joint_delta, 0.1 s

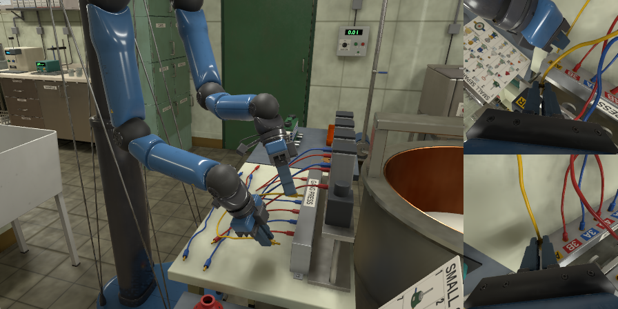R joints 19 -1 90 29 -74 -14, 497 -250 68, 40 35 -85, 7 91 41, 11. L joints -43 25 77 1 -66 54, 545 -215 198, 42 -40 -81, -9 88 -48, 11. Torso joints 801. Base. Camera 639 -951 584, -29 88 -37, 95 32 0

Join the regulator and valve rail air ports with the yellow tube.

R494527446522507457489 L523552393547559434489 B500500500
